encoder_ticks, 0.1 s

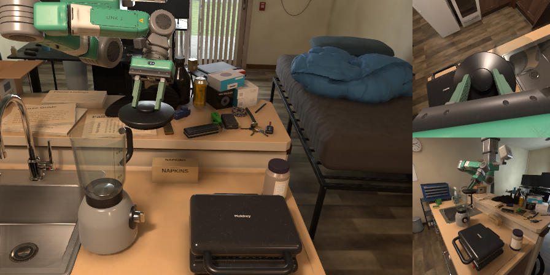R joints 117 113 -77 131 80 -102 -65, 199 -389 419, -13 -64 -76, -98 20 -1, 50. Torso joints 373. Base. Camera 296 -1264 801, 6 88 -48, 100 -4 5
3380,3339,1178,3535,2953,883,1304,50,373,0,0,2048

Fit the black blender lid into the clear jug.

3503,3309,1222,3566,2935,898,1218,40,373,0,0,2048
